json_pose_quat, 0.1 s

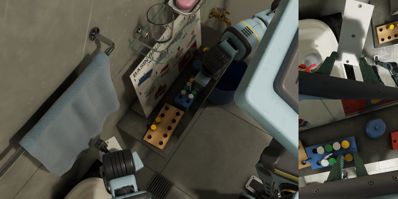R 506 -111 37, 21 1 -98, -1 -100 -1, 27. L 506 355 174, 15 -7 -99, -42 -91 0, 57. Base. Camera 276 448 1101, 30 -33 -90, -82 -58 -6
{"right": {"position": [0.506, -0.111, 0.037], "rotation": [0.003, -0.994, 0.004, -0.107], "gripper": 0.027}, "left": {"position": [0.506, 0.355, 0.174], "rotation": [0.016, 0.973, -0.216, 0.078], "gripper": 0.057}, "base": [0.000, 0.000, 0.000]}

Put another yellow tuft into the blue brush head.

{"right": {"position": [0.506, -0.111, 0.038], "gripper": 0.034}, "left": {"gripper": 0.047}}
